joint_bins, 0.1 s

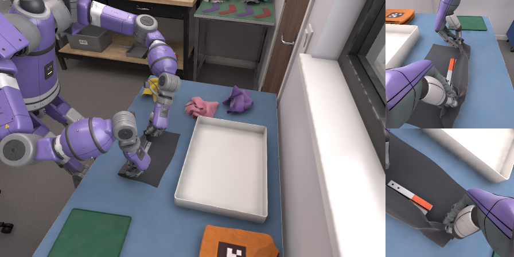R joints 61 38 -35 94 47 -100 30, 468 -233 43, -55 0 -83, 83 0 -55, 0, tips 14 46 122, 22 55 126, 3 54 126, -13 47 122. L joints 101 19 -103 73 114 -50 -11, 463 -45 42, -51 -3 -86, -44 87 23, 0, tips 15 -38 127, 21 -52 126, 4 -50 127, -13 -47 122. Torso joints 431. Base. Camera 790 -712 762, -15 71 -69, 97 24 3

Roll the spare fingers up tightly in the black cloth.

129 127 127 125 128 128 127 0 128 128 128 128 128 128 128 128 128 128 128 128 127 127 129 124 130 125 125 0 128 128 128 128 128 128 128 128 128 128 128 128 128 128 128 128
